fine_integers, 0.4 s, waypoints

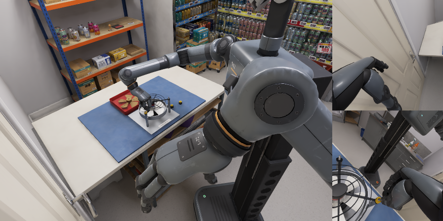R 503 -335 194, 0 0 -100, -74 67 1, 17, tips 17 29 123, 25 61 124, 6 63 125, -14 42 56. L 429 417 615, 0 0 -100, -100 0 0, 96, tips 17 13 122, 29 -106 123, 6 -107 125, -18 -107 121. Base. Camera 459 601 946, -6 -76 -65, -99 12 -5
50252,-33526,19408,12747,-28679,-80,1650,1691,2904,12343,2479,6112,12435,560,6295,12460,-1351,4230,5648,42926,41664,61519,22211,-22207,2,9600,1688,1270,12194,2906,-10601,12348,560,-10693,12458,-1799,-10700,12100,0,0,0

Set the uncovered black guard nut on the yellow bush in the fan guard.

50698,-34134,18758,12737,-28686,-86,259,1745,4139,12030,2388,5517,12257,560,5548,12182,-1340,4234,5640,42912,41608,61515,22216,-22213,-3,9600,1688,1270,12194,2906,-10601,12348,560,-10693,12458,-1799,-10700,12100,7,-2,12
